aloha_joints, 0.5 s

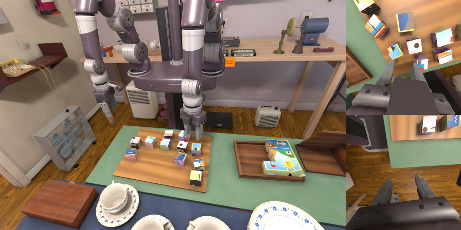R joints 20 17 13 139 0 11 64, 289 -272 901, 0 0 -100, 99 10 0, 60. L joints -11 30 16 125 -3 9 -18, 352 133 849, 0 1 -100, -54 -84 -1, 47. Torso joints 689. Base. Camera 894 202 1357, -78 -22 -59, -20 98 -9
[-0.197, 0.524, 0.281, 2.173, -0.061, 0.165, -0.310, 0.50, 0.347, 0.295, 0.226, 2.426, -0.004, 0.193, 1.125, 0.63, 0.689, 0.000, 0.000, 0.000]

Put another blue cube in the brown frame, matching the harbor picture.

[-0.480, 0.589, 0.181, 2.214, 0.012, 0.155, -0.719, 0.51, 0.348, 0.248, 0.307, 2.379, 0.000, 0.206, 1.120, 0.63, 0.689, 0.000, 0.000, 0.000]
